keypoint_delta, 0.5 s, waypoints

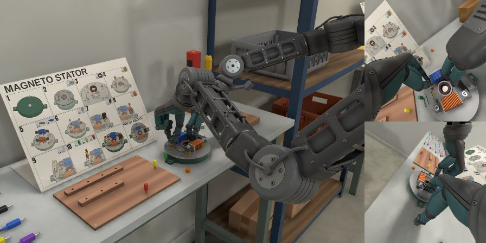R 76 490 994, -2 100 -1, -79 -2 -61, 86, tips 15 -4 125, 24 97 125, 6 97 126, -10 40 66. L -29 470 938, 0 100 0, 74 0 -68, 0, tips 15 -35 125, 16 -57 125, 6 -44 69, -10 -41 62. Base. Camera 529, 0 41 91, 100 -1 0

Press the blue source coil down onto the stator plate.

R500506500502498499508502505t500500500i501500500m499500500r500500500 L500497500t500495498i500503499m500500501r500500500 B500500500
